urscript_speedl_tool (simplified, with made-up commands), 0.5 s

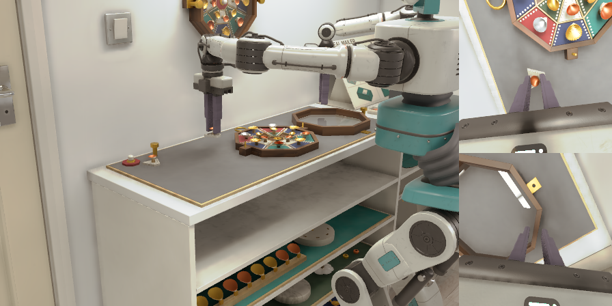R 356 476 2025, 0 100 0, -6 0 100, 27. L -54 468 1620, 0 100 0, 70 0 -72, 21. Base. Camera 550, 0 32 95, 100 1 0

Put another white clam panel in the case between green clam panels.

right: speedl(in_tool([0.000, 0.000, 0.000, 0.00, 0.00, 0.00]), a=5)
right: rq_move(200)
left: speedl(in_tool([0.296, 0.065, 0.001, 0.00, -0.01, 0.07]), a=5)
left: rq_move(224)
set_base([0.000, 0.000, 0.000])
